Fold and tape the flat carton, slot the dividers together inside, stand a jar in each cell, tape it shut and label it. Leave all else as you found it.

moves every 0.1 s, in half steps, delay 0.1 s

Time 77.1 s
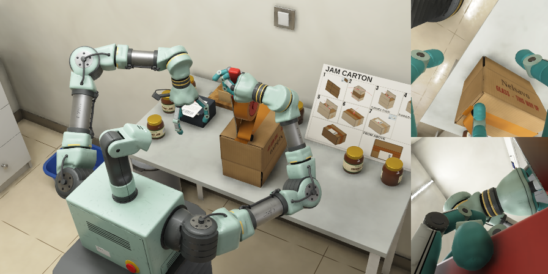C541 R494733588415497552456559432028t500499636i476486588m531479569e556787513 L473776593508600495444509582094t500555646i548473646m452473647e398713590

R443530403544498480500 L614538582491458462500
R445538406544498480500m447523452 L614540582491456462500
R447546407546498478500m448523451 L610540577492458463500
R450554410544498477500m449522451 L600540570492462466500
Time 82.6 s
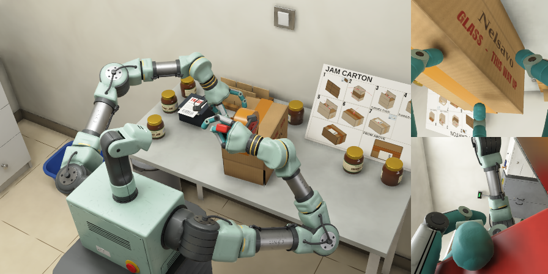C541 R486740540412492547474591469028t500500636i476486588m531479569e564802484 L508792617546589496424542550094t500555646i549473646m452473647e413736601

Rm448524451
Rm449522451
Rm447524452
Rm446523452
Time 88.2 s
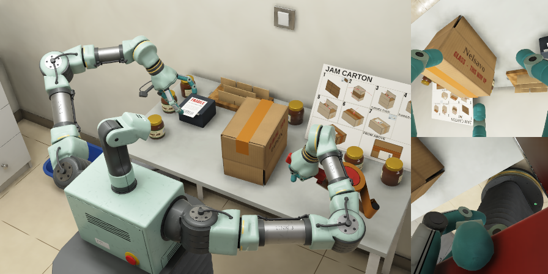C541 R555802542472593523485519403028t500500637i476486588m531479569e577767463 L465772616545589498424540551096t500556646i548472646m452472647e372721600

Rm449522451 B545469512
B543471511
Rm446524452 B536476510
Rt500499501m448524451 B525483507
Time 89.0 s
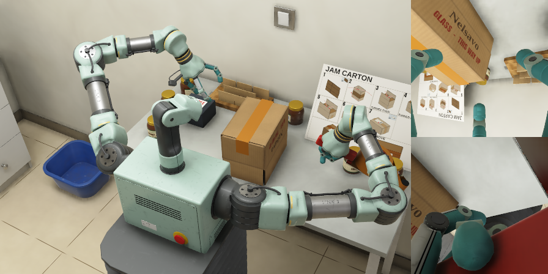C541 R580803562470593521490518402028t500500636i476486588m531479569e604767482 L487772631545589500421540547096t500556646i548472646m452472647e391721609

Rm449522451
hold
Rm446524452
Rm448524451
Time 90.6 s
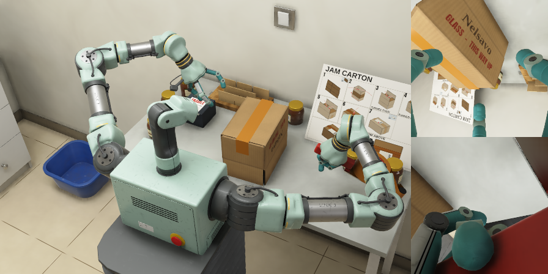C541 R579813561470593521490518402028t500500636i476486588m531479569e603771480 L491779628553584484429553546096t500556646i548472646m452472647e393729613

R497568497t500499500m449522451 L511580506449508444500
R497556497 L493580518450500442500
R497544497m446524452 L483568525460494450500
R497528497m448524451 L483546519474492467500
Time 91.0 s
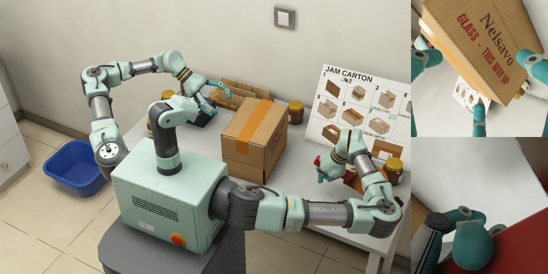C541 R580826561470593521489518402028t500500636i476486588m531479569e603777479 L495791627571558460451581532096t500556646i548472646m452472647e390752618

Rm449522451 L490522510488494481500
hold
Rm446524452
Rt500500501m448524451
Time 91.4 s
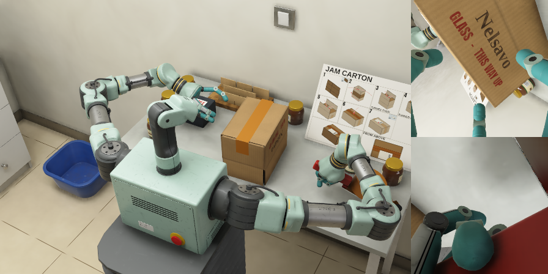C541 R580830561470593521489518402028t500500636i476486588m531479569e602778478 L494796630580542457463591520096t500556646i548472646m452472647e387763617

Rm449522451
hold
Rm446524452
R500494500m448524451
Rm449522451
hold
R500494497t500500499m446524452
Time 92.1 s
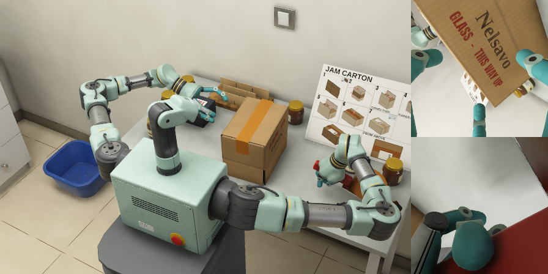C541 R580830561470593521489518402028t500500637i476486588m531479569e602778478 L494796630580542457463591520096t500556646i548472646m452472647e387763617

Rm448524451
Rt500501499m449522451
hold
R499496499500500500500t500500501i519513434m474520453
Rt500491506i509506447m489511465
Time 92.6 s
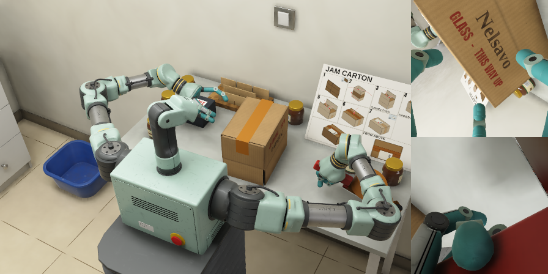C541 R580830561470593521489518402028t500501636i476486588m531479569e602778478 L494796630580542457463591520096t500556646i548472646m452472647e387763617

Rt500474513i495497480m500502498
R499496499t500440514i507502530m489507546
Rt500432506i551527561m447531578
Ri596555551m395559570
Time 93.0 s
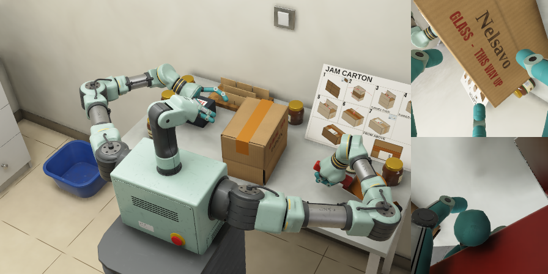C541 R580830561469593521489518402055t500461652i474489605m533477587e602778478 L494796630580542457463591520096t500556646i548472646m452472647e387763617

Rt500475496i588549528m408554546
Rt500489497i559532500m435541507
Rt500493498i525512493m473521493
Rm488511494
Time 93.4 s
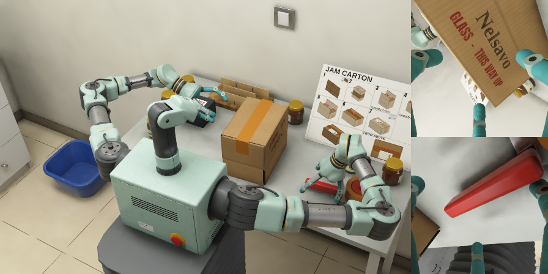C541 R580830561470593521489518402134t500422648i565539649m438533651e602778478 L494796630580542457463591520096t500556646i548472646m452472647e387763617

Rt500496499i504501499m494506497
hold
hold
R499454499t500505500i497498500m503498500
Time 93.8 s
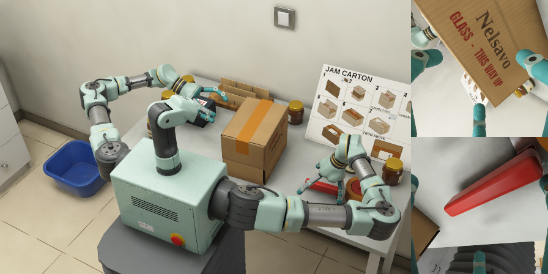C541 R580830561470593521489518402142t500417647i572541647m429541647e602778478 L494796630580542457463591520096t500556646i548472646m452472647e387763617

R496412498t500514500i489494500m510494500
R491384503497508506500
R484388510493522515500t500510499i491495499m509495499
R471418522484546535500t500506499i491495499m509495499
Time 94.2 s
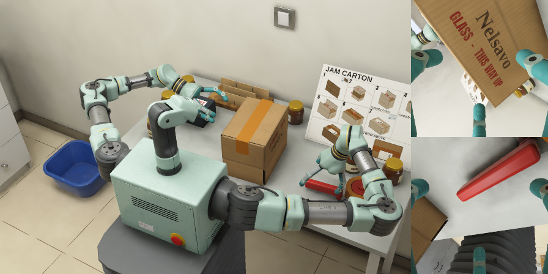C541 R579819561470593521487518402125t500429647i561535647m438536647e603775479 L494796630580542457463591520096t500556646i548472646m452472647e387763617

R460448536475568552500t500505500i491495500m510494500
R452468546466582566500t500505500i491495500m509495500
R452476551460588571500t500506500i496498500m505497500
R455474554455588574500t500508500i496498500m504498500
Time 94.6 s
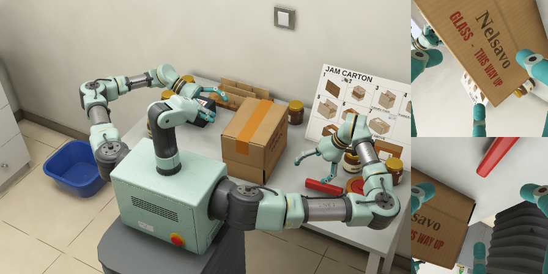C541 R573810567453586522452497412105t500436647i551530647m449529647e603774484 L494796630580542457463591520096t500556646i548472646m452472647e387763617

R459472556450588573500t500500501i495497500m505497500
R465466559446586574500t500511501i479488498m521488498
R472464560443582574500t500502500i499500500m501500500
R477462563439580575500i501500500m499500500
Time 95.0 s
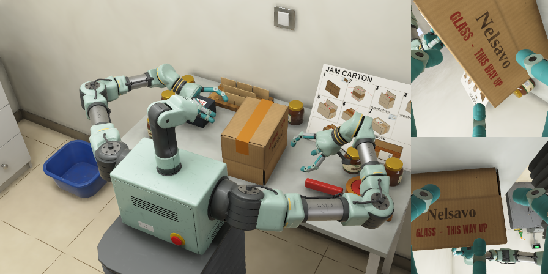C541 R567805576434570528428454448083t500444648i540523646m460523646e601781490 L494796630580542457463591520096t500556646i548472646m452472647e387763617

R483460563438576577500t500498499i510506500m490506500
R490460565435574579500m494503500
R496460562438568577500
R498470547452550557500
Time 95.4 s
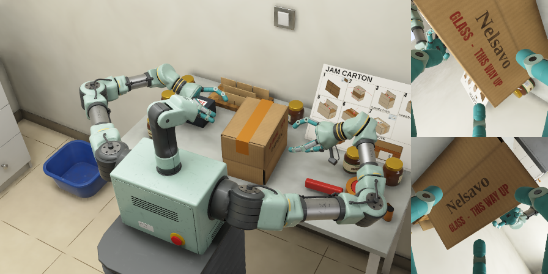C541 R564799587423551538444417498094t500444647i547528646m453527646e599786496 L494796630580542457463591520096t500556646i548472646m452472647e387763617

hold
hold
hold
hold
